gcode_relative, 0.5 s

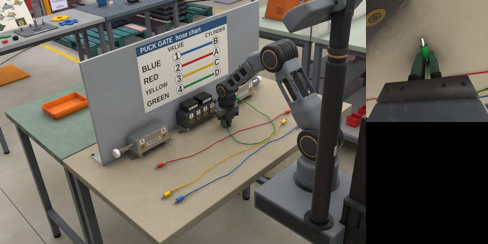R 545 -39 15, 15 -6 -99, -38 -92 0, 14. Base. Camera -538 1022 911, 69 -53 -50, -64 -76 -9

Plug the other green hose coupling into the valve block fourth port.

G91 G1 X3.7 Y-0.2 Z29.9 A0.2 B-0.3 C9.7 S0.3
